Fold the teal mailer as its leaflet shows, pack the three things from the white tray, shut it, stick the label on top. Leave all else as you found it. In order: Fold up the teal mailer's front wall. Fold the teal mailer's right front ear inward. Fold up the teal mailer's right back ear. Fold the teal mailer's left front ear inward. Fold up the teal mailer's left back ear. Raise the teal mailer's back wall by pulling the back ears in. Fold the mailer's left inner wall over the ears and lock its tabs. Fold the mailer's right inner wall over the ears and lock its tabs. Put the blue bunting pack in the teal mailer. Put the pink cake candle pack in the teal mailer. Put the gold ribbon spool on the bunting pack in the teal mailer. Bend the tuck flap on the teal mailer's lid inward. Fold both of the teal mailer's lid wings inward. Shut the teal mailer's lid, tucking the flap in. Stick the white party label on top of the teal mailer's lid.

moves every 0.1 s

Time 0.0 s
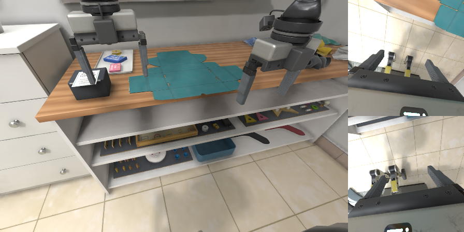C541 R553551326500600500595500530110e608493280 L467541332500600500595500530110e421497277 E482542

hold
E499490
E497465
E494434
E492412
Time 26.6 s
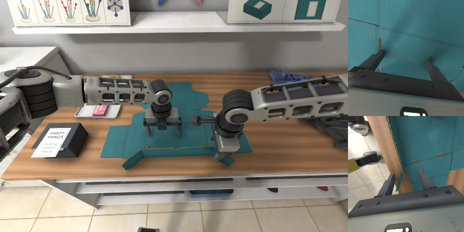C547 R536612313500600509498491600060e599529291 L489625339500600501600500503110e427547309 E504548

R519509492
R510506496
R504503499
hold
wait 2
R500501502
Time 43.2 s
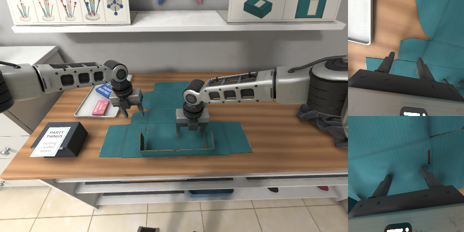C547 R515623337500600500600500503080e571538303 L457618358509600501600491503060e410541304 E504548

L503509501
L506516501
L506516501
L505511501
L506506502
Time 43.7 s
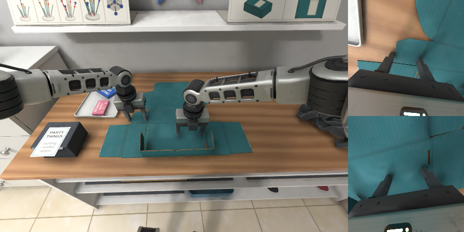C547 R515623337500600500600500503080e571538303 L459623358509600501600491503060e412544305 E504548

L509503502
L510503502
L511501501
L511498501500501494500
L511493501500501489500
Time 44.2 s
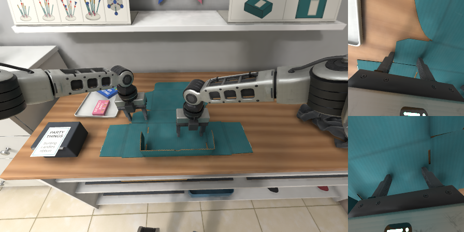C547 R516623337500600500600500503081e571538303 L460623358510600501599490503061e413544305 E504548

L511487501500501485500
L513483501500501484500
L516482500500501486500
L518482500500500489500
L523484500500500494500e502494502
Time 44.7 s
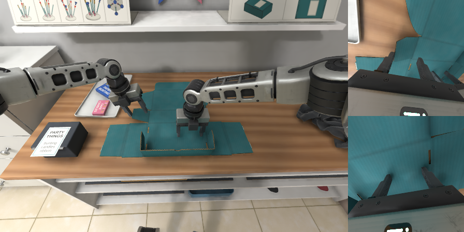C547 R516624337500600500600500503081e571538303 L462613359527596502596473504061e407543302 E504548

L526488500500501499500e510492507
L529492500499501503500e517493510
L529498500499501504500e521495512
L529503500499501505500
L527508500499501505475
